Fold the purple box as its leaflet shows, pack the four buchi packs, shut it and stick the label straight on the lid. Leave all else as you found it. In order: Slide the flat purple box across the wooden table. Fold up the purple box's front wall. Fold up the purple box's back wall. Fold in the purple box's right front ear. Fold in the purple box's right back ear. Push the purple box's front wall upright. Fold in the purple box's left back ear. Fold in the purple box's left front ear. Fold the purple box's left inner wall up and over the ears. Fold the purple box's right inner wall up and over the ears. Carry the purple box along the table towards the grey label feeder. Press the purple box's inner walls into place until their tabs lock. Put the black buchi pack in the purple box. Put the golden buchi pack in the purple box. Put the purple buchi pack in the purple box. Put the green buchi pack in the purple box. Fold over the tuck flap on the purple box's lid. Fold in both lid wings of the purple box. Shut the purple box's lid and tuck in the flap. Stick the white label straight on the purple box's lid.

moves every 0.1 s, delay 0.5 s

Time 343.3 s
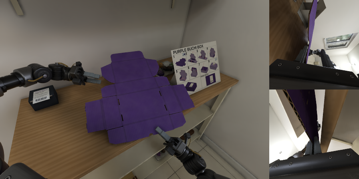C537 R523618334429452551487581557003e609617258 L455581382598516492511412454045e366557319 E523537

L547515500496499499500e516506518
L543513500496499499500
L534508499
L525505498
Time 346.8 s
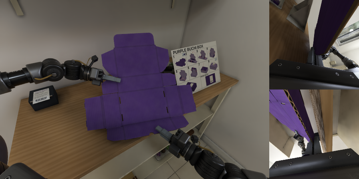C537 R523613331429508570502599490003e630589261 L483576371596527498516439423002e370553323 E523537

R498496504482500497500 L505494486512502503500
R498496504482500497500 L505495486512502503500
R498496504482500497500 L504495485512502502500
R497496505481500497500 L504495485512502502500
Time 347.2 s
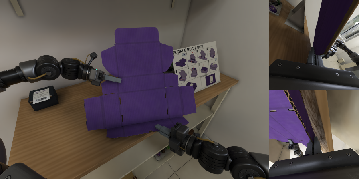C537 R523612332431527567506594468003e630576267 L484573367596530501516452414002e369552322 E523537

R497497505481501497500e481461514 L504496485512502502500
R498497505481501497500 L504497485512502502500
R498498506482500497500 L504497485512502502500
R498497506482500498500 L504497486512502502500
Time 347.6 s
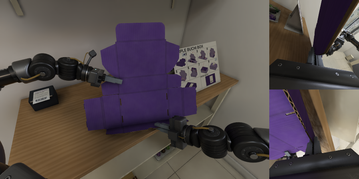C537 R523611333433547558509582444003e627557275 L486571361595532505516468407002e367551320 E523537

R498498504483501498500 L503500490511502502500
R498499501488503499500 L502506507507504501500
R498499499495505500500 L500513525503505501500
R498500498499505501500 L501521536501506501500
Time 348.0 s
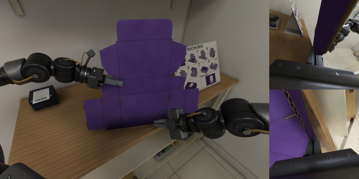C537 R522609335437564544511563424003e620542280 L487569354594533509515484402002e366550318 E523537

R498500498500505501500 L502526537501506501500e514501519
R498500497500505501500 L503530533501505501500
R497501497500505500500 L504533530501505501500
R498502498500505500500 L506537526500505501500
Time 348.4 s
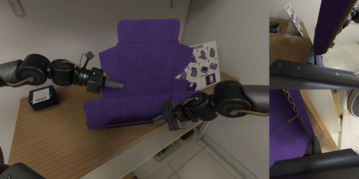C537 R522609337440574530511544411003e613536284 L488569352594534511512498401003e365550318 E523537

R498503498501505500500 L507539523500506501500
R498504499501505500500 L508541519500505501500
R497504499501505500500 L508540514500505501500
R497503499501504500500 L507534509500504501500
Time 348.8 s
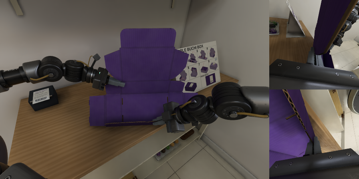C537 R521610335443575534502543410003e613536284 L488580368594534502502499400003e373553327 E523537

R498503499501503500500 L505528504500503501500
R499503500501503500500 L505525502500503501500
R499503501 L505522502500503501500
R499503501 L504515501
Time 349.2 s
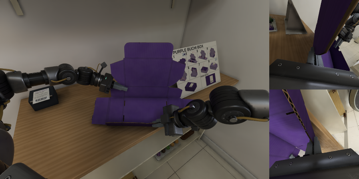C537 R520612334446575538495542410003e612537285 L491596377594533494494499400002e382558334 E523537

hold
hold
R499503501500500500500
R499503501499500500527
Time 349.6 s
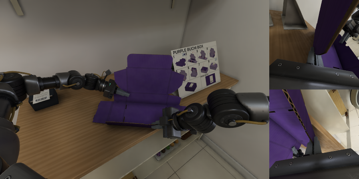C537 R520613334447574541491543410003e612538286 L493606380594534490490499401002e386561337 E523537

hold
hold
hold
R501501501
hold
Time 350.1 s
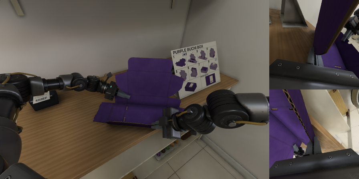C537 R520613334448574542490543410003e611538286 L493609381593534489488499401002e388563338 E523537

hold
hold
R502500500
R514500499501500500500e509497493
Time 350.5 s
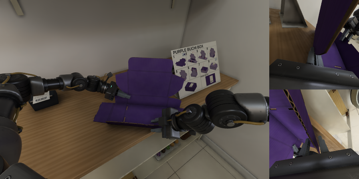C537 R519614334448575541490543410030e611538286 L493609380593534488488499401002e388563338 E523537

R527500497e521498485
R535500496
R536500496501500500500
R536501496
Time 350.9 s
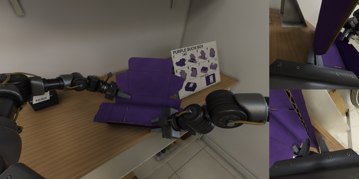C537 R520614334448575541490543410030e611538286 L494609380593534488488499401002e388563338 E523537

R536501497501500500500
R536501497
R535500498e520500477
R528497506497500501500e512495485
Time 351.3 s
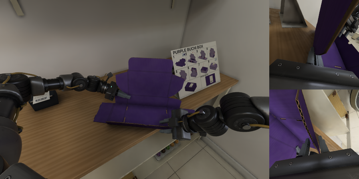C537 R531614333448574542490544411030e618538281 L493609380593534488488499401002e388563339 E523537

R518493516494500502500e501493497
R506489525496500502500e493493507
R495487529500499502500e488496513
R482487526504499502500e485498516
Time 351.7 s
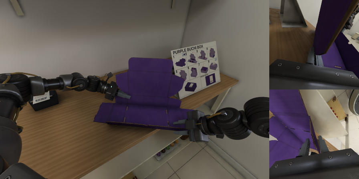C537 R546614331448574543490545411030e630540270 L494609380593534488488499401002e388563339 E523537

R473489520506499502500
R466493510506498502500
R462497503506498502500
R465503494504498501500
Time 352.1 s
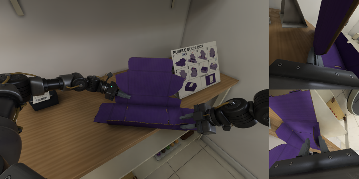C537 R552610340445574539489540409030e630538269 L493609380594534489489498401002e388563338 E523537

R473508487503498501500
R480510484e496506505
R487511484500499501500
R493507490
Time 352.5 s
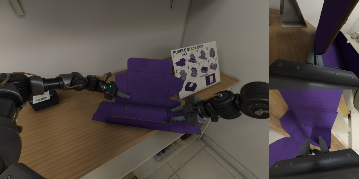C537 R542607345443570542491546412030e626537274 L493609380593534487487499401003e388563339 E523537

R501502496
R518497502
R536493503
R547491500
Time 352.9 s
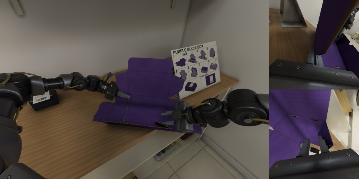C537 R531610340441568543493549413030e622541278 L493609380593534488487499401003e388563339 E523537

R548491497498500500500e525491471
R541495501494500501500e516492480
R531498506491500502500e506494491
R517500506493500501500
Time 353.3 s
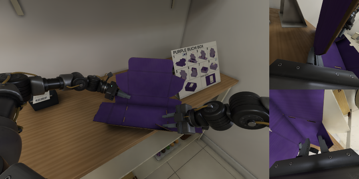C537 R537610339441568542493548413030e627541274 L494609380593534488488498401003e389563339 E523537

hold
hold
hold
R506503508493501501500
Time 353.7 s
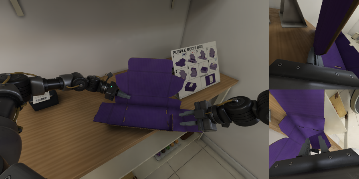C537 R554607339439570538492542410030e634538266 L493609380593534488488499401003e388563339 E523537

R512505516485501503500
R515506520481501504500
R515506520482501504500
R514505522483502504500
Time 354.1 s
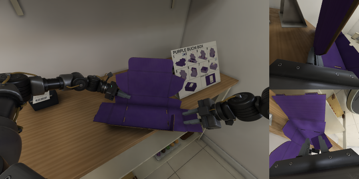C537 R556607339439571536492540409030e633538266 L494609380593534488488498401002e388563339 E523537

R513504525485502503500
R511505535489501502500
R507506543494500501500
R502506545
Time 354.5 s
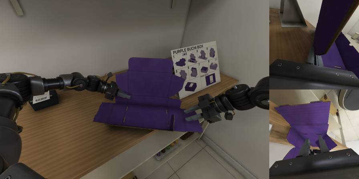C537 R562609347436574519490516402030e627538273 L494609380593534488488498401002e388563339 E523537

R495506539
R482505524
R472505508501501499500
R477503491503503499500
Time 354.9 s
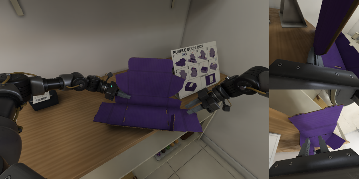C537 R566611360433574507488499401030e610542287 L494609380593534488488498401002e388563339 E523537

R486502477504504499500
R489500472506505499500e552493473
R483500473507505499500e544496474
R475500480508506500500 Le499498499
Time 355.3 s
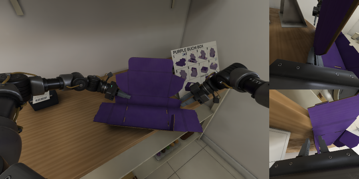C537 R560613371434574507488499401030e595547296 L494609380593534488488498401003e388563338 E523537

R469500487508507500500
R466501497509508499500
R461501505511507500500
R468502514511508499500
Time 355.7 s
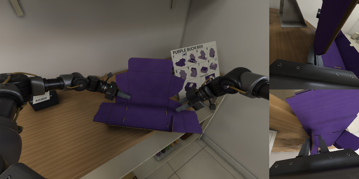C537 R553614361436575518481507402030e612545286 L493609380593534487487498401003e388563339 E523537

R476502521510508499500
R484502524509508499500
R490502522508507500500
R496501514505504500500
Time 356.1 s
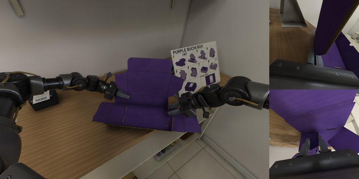C537 R540614359440572536469521407030e617548284 L493609380593534488488499401003e388562339 E523537

R501500505
R512499496e509497494
R526498490e522494485
R536496488e525494482
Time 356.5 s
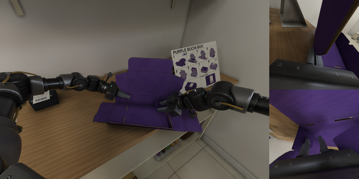C537 R533615367446568550460532414030e612551287 L493609380593534488488498401003e388562339 E523537

R539495490e526495480
R539493493e524494480
R536494494
R524496496
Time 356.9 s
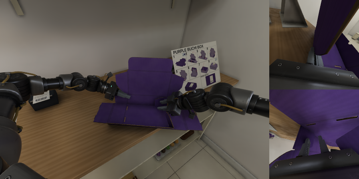C537 R537614367447566553458534416030e615551285 L494609380593534489489498401003e388562338 E523537

hold
hold
hold
hold
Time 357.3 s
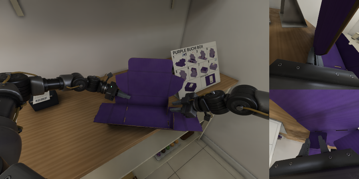C537 R553612363447566553458534416030e625549277 L494609380593534488488499401002e388562339 E523537

R504488497503494492508
R507476495506488484500
R507471493507485480500
R505476492506485479500
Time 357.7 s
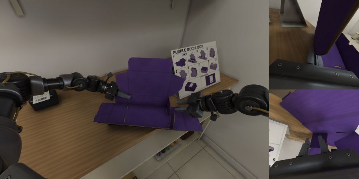C537 R555612363447566553458534416030e626549275 L494609380593534488488499401002e388562339 E523537

R502482492506485480500e487463501
R499489492506485480500
R495495491506486480500
R493499490506486480500
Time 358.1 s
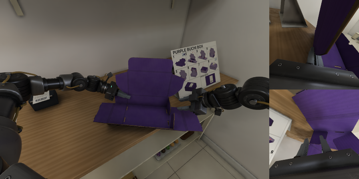C537 R557604361452572551477546414038e625539275 L494609380593534488488499401002e388562339 E523537

R492502490506485481500
R492502490506485481500
R492503490506486480500
R491502490507486480500
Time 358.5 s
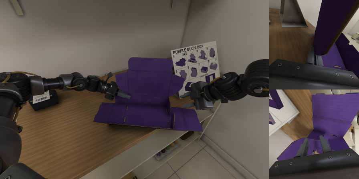C537 R557598357464580549511556418038e619525276 L494609380593534488488499401002e388562339 E523537

R492502490507485480500
R492501490506485480500e475481506
R492502490506486480500e472481506
R491501491507486481500e471483506
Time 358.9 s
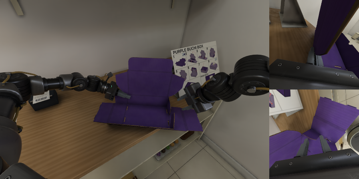C537 R554599353475583549540555427038e614519278 L494609380593534488488499401002e388562339 E523537

R491502490506485481500
R491501491506485480500
R492501491507486480500
R491500491507486480500
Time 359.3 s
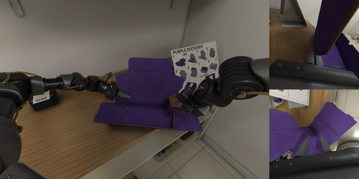C537 R550600348490583554572543446038e601510281 L494609380593534488488499401002e388562339 E523537

R491501491506486481500
R492504492506487482500
R495513498508491487500
R497523503509495493500e487530520
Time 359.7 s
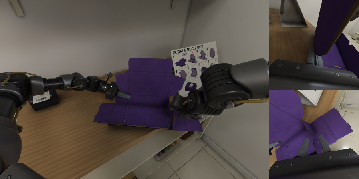C537 R547601345500580560590526465038e592506283 L494609380593534488488499401002e388562339 E523537

R500531507509498497500e500548525
R501532509509500499500e505555524
R502526511508500499500e508547517
R502517512505500499500e506531509
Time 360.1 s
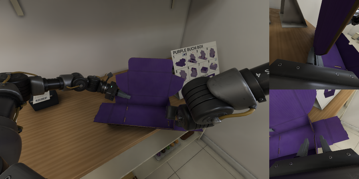C537 R544602341508572569599503485038e578503286 L494609380593534488488499401002e388562339 E523537

R502506515500501500500
R502498518496501501500
R503498522493501501500
R502499522491500501500
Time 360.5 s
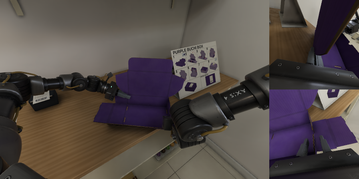C537 R543615345509562578599500488038e577524296 L493609380593534488488498401002e388562339 E523537

R500500521492500501500
R499500518494500501500
R499499510
R500499504499500500500
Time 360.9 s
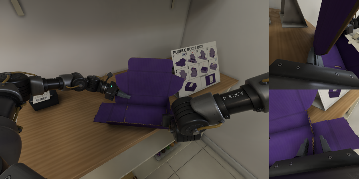C537 R544615352509565575599500488038e583526296 L493609380593534489489499401002e388562339 E523537

hold
hold
hold
R500500501500500500462
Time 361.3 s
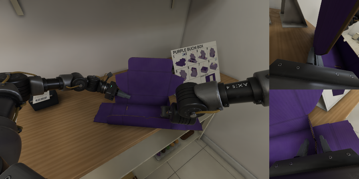C537 R544615358508572569599500488038e585526295 L493609380593534489489499401003e388562339 E523537

hold
hold
hold
hold
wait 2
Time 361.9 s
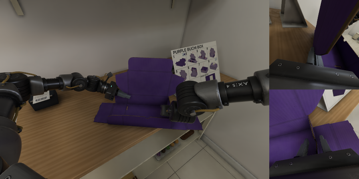C537 R544615359508572569599500488038e585526295 L493609380593534489489499401003e388562339 E523537

R500501501
hold
hold
L500502499500501500528
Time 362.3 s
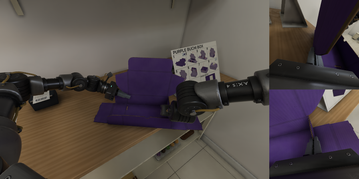C537 R544615359508572569599500489003e585526295 L493609380593534489489499401002e388562339 E523537

hold
hold
hold
hold
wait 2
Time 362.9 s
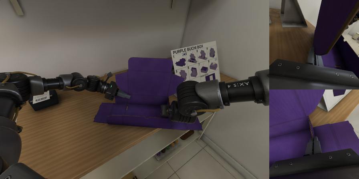C537 R544615359508572569599500488002e585526295 L493609380593534488488499401017e388562339 E523537

hold
L496501501500500501500
L484503501500501505500
L472506502501503509500
L466508502501503511500
L468508498501502510500
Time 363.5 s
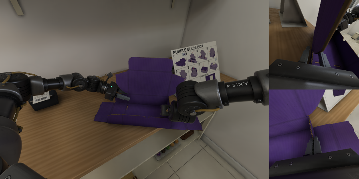C537 R544615359508572569599500488002e585526295 L493609380593534488488499401030e388562339 E523537

L477506487501500507500
L489504476502497505500
L502501471504494503500
L512501472505492502500
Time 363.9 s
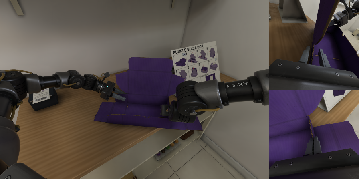C537 R544615359508572569599500488002e585526295 L483612381589544486485498401030e386558337 E523537

L521501475505492501500
L528500482505492500500
L532500490506491500500e509500509
L534501499506491500500e517501515
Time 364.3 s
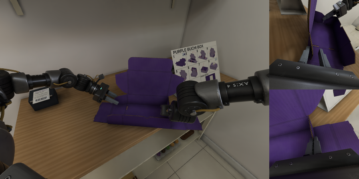C537 R544615359508572569599500489002e585526295 L477613374586551490488500401031e380556333 E523537

L532501509505491499500
L527501515505492499500
L520501519505493499500
L513501518504494500500
